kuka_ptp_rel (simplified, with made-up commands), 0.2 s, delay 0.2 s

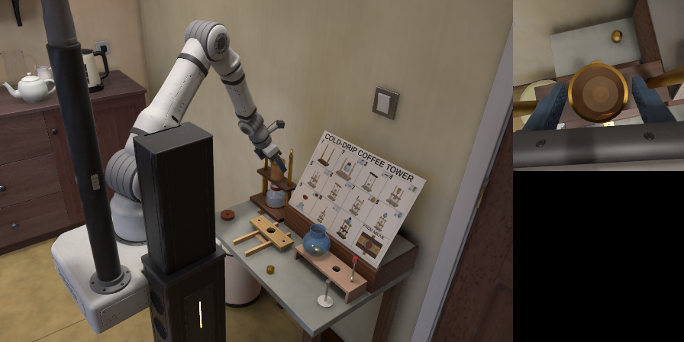R joints 76 40 111 -91 14 -66, 155 -597 194, -12 -52 -85, -98 22 0, 71. Torso joints 537. Base. Camera -801 364 929, 65 -58 -49, -66 -76 3

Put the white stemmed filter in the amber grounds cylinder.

PTP_REL {A1 -0.03, A2 -3.20, A3 0.76, A4 9.77, A5 0.36, A6 -10.04}
